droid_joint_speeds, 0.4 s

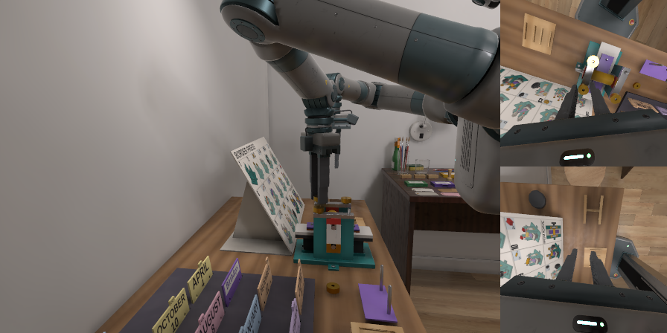R joints 100 58 -88 131 -79 94 -21, 453 -272 177, 0 1 -100, -100 -8 0, 32. L joints 115 14 -110 122 -76 66 -42, 435 -2 138, 0 -1 -100, -60 80 0, 30. Torso joints 663. Camera 281 793 363, 39 -90 -17, -92 -39 -3

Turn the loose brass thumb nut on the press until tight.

[0.00, 0.00, 0.00, 0.00, 0.00, 0.00, 0.00, 0.75, 0.19, -0.09, -0.20, 0.00, 0.12, -0.23, 2.02, 0.77, -0.002]
